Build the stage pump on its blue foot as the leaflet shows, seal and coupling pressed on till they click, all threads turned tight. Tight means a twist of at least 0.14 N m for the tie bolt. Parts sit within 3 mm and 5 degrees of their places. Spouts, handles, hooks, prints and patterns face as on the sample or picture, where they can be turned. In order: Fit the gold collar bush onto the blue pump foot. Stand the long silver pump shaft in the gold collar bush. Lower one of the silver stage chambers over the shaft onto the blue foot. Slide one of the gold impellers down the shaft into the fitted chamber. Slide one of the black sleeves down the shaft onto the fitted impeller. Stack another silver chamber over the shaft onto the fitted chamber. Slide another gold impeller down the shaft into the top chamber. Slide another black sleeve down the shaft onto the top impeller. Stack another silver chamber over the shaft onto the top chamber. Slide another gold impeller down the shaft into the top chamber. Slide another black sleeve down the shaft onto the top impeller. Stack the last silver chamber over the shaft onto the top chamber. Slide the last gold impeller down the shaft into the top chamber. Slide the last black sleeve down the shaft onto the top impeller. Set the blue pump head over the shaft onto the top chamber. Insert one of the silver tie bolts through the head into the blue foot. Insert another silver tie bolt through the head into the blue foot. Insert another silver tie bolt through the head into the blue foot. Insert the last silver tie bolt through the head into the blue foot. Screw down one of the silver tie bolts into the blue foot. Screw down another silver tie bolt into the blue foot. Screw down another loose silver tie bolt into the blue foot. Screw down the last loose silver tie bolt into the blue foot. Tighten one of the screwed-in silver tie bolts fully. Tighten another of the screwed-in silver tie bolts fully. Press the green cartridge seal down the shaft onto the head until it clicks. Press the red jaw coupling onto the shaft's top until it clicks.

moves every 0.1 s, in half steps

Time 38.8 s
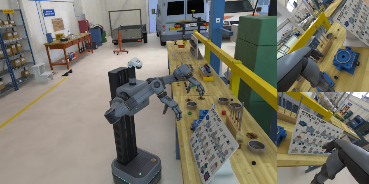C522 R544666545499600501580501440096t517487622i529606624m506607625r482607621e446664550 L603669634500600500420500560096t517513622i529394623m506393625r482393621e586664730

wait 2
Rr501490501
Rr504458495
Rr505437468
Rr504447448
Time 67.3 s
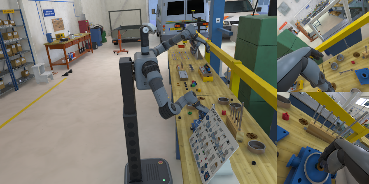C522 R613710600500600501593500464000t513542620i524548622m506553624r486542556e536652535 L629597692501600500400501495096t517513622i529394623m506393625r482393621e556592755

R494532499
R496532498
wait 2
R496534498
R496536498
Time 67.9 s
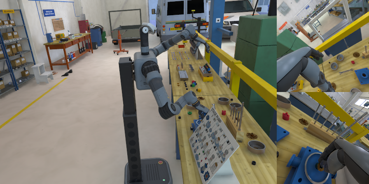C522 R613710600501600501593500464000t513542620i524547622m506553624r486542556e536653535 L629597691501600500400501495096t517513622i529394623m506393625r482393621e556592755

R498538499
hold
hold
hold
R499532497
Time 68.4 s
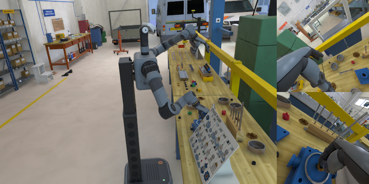C522 R613710600500600500593500464000t512543620i524547622m506553624r486542556e537653536 L629597691501600500400501495096t517513622i529394623m506393625r482393621e556592755

R499526497
R499514497502500505500
R500504496506500507500
R502502495515500511500
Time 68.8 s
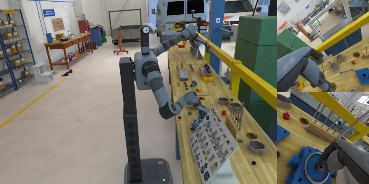C522 R613710600496600504593505465000t512542620i523547622m506553624r486542556e536652535 L630597691500600500400500495096t517513622i529394623m506393625r482393621e556592755

R508500492522500514500
R508500491524500515500
R510502491520500513500
R508506492513500510500e502486490
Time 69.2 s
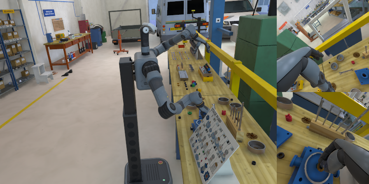C522 R614710599486597520592520467000t512542621i523546622m506553624r486542556e535650532 L629597691500600500400500495096t517513622i529394623m506393625r482393621e556592755

R507508494
R506510492500500500500
R504510491496500498500
R503512493490500493500
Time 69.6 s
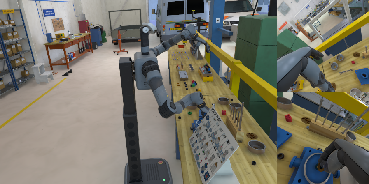C522 R615710598486597520592520467000t512542621i523546621m506553625r486542556e536648531 L629597692501600500400501495096t517513622i529394623m506393625r482393621e556592755

R498512499481500488500
R493512506474500484500
R489510510472500483500
R489514510481500488500
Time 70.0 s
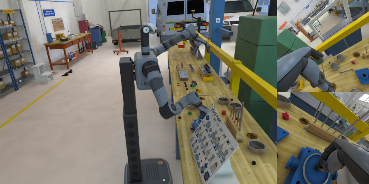C522 R615711599498600503594504465000t512542620i523546622m506553625r486542556e536652534 L630597691500600500400500495096t517513622i529394623m506393625r482393621e556592755

R490518507490500493500
R493522501t510533482i499486493m500480488
R496522500
hold
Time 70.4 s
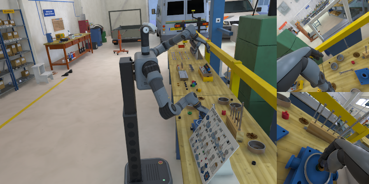C522 R615713599500600501594501465000t512543621i523546622m506553625r486542556e536653536 L630597691500600500400500495096t517513622i529394623m506393625r482393621e556592755

R493514501
hold
hold
R494516499
